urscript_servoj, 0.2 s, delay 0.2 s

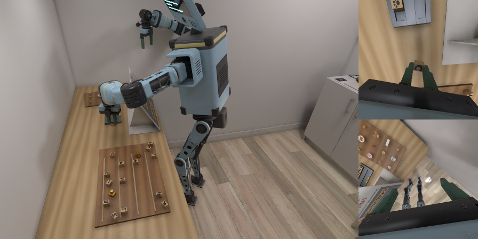R joints 108 34 -72 90 -84 112 -121, 480 -184 357, 0 0 -100, 0 -100 0, 110. L joints 89 80 -97 110 -99 73 -40, 363 448 78, -1 0 -100, -95 -32 1, 24. Torso joints 502. Base. Camera -423 1307 849, 32 -77 -56, -92 -40 2
servoj([1.8880, 0.5874, -1.2569, 1.5780, -1.4618, 1.9472, -2.1153]) # right
rq_move(0) # right
servoj([1.5472, 1.3984, -1.6902, 1.9206, -1.7220, 1.2793, -0.7013]) # left
rq_move(199) # left
set_torso([0.502])
set_base([0.000, 0.000, 0.0000])

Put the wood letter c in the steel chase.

servoj([1.8862, 0.5881, -1.2573, 1.5778, -1.4621, 1.9459, -2.1163]) # right
servoj([1.5661, 1.0787, -1.6678, 1.7901, -1.7273, 1.3316, -0.3731]) # left
rq_move(213) # left
set_base([0.000, 0.000, -0.0003])
